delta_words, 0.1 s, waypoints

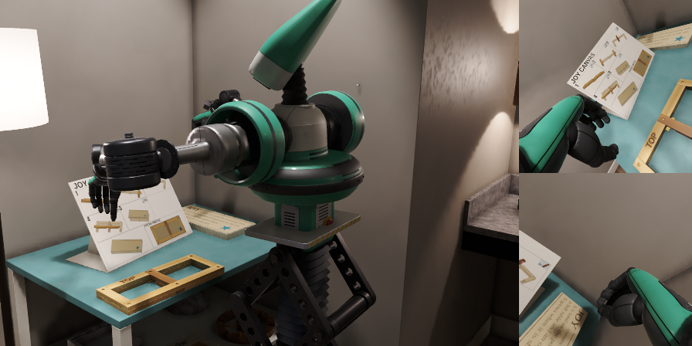R -225 353 1976, -12 99 8, -83 -15 54, 0, tips 15 43 124, 21 54 125, 4 50 125, -13 51 121, -28 53 110. L -392 436 1351, -3 99 10, 36 10 -93, 37, tips 15 -21 125, 21 -73 125, 4 -72 125, -13 -73 122, -28 -75 109. Base. Camera 676, 0 23 97, 100 -1 0

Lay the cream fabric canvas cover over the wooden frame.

R left 1 down 13 tipaway 0t501503499i500497499m500499499r500500500l500500500 L left 1 down 11 tipnear 1 cw 1 open 1t500500500i500500500m500499500r500501500l500500500 B500500500
